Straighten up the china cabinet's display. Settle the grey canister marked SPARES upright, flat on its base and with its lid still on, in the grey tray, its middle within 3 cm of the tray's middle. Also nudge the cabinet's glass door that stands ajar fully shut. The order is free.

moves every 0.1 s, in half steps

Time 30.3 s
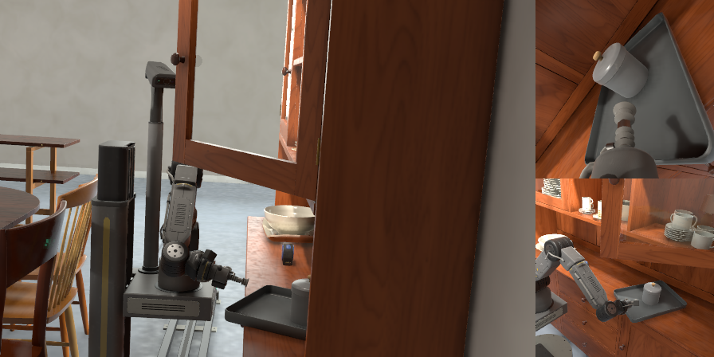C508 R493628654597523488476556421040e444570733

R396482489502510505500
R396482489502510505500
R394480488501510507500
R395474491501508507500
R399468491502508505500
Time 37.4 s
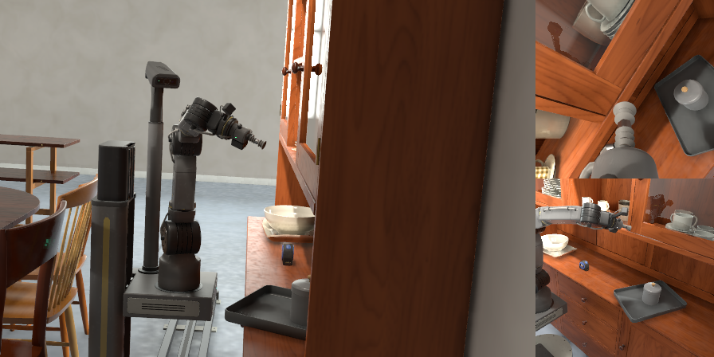C508 R501542680589534470455554428040e438552776

hold
hold
hold
hold
hold
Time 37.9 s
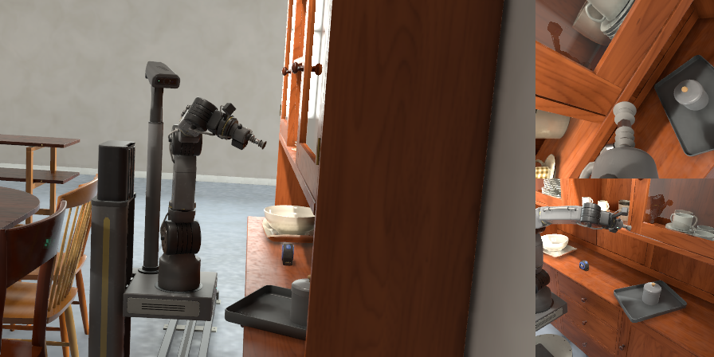C508 R501542680589534470455554428040e438552776

done
